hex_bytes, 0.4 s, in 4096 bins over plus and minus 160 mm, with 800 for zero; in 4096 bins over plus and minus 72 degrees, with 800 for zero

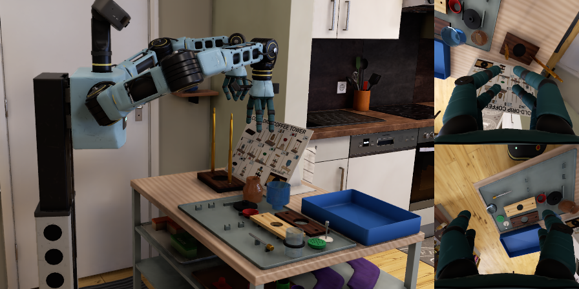R 136 296 1527, 0 100 0, -17 0 98, 112, tips 19 -66 131, 19 66 131, -19 66 131, -19 -66 131. L 81 294 2077, 0 100 0, -74 0 68, 19, tips 19 18 131, 19 -17 131, -19 -18 131, -19 18 131. Base. Camera 1509, 1 23 97, 100 -3 0

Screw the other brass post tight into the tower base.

800800800800800800000800800800800800800800800800800800800804800930800800800D4F800800800800800800800800800800800800800800800
